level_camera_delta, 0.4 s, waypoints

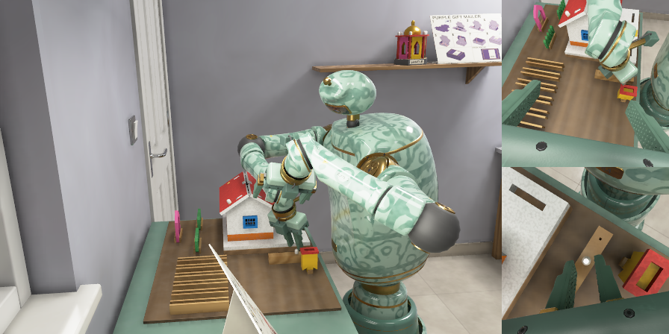R 116 608 1260, 24 93 29, 75 0 -66, 24. L 60 386 1076, -23 69 69, 97 20 12, 110. Base. Camera 1479, -1 28 96, 100 3 0

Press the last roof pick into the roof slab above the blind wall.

R505517505500499500492 L500500500500500500501 B500500500
